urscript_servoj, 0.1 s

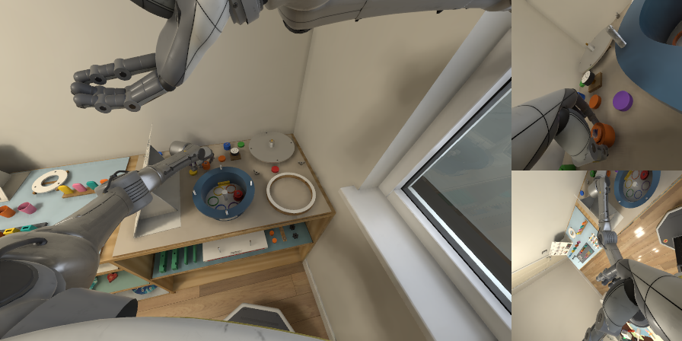R joints 111 44 -77 116 -23 23 -59, 317 216 1588, -46 86 22, 9 30 -95, 104, tips 9 -10 133, 25 112 135, 6 113 135, -11 113 131. L joints 44 33 -48 46 65 -30 -36, 791 378 871, 19 22 -96, -77 64 0, 23, tips 14 -21 134, 16 -73 135, 7 -47 73, -11 -43 65. Torso joints 934. Base. Camera 135 13 1630, 65 9 -76, 14 -99 0
servoj([1.9373, 0.7756, -1.3454, 2.0188, -0.4074, 0.4073, -1.0210]) # right
rq_move(0) # right
set_thumb([0.009, -0.010, 0.133]) # right
set_index([0.025, 0.112, 0.135]) # right
set_middle([0.006, 0.113, 0.135]) # right
set_ring([-0.011, 0.113, 0.131]) # right
servoj([0.7623, 0.5835, -0.8323, 0.7958, 1.1428, -0.5190, -0.6271]) # left
rq_move(198) # left
set_thumb([0.014, -0.021, 0.134]) # left
set_index([0.016, -0.073, 0.135]) # left
set_middle([0.007, -0.047, 0.073]) # left
set_ring([-0.011, -0.043, 0.065]) # left
set_torso([0.934])
set_base([0.000, 0.000, 0.0000])

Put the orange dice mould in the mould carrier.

servoj([1.9388, 0.7752, -1.3459, 2.0198, -0.4077, 0.4058, -1.0199]) # right
set_middle([0.007, 0.113, 0.135]) # right
servoj([0.7269, 0.6488, -0.8221, 0.9647, 1.0408, -0.5752, -0.4945]) # left
rq_move(234) # left
set_thumb([0.014, -0.033, 0.132]) # left
set_index([0.018, -0.062, 0.132]) # left
set_middle([0.007, -0.047, 0.070]) # left
set_ring([-0.011, -0.044, 0.062]) # left
set_base([0.000, 0.000, 0.0002])
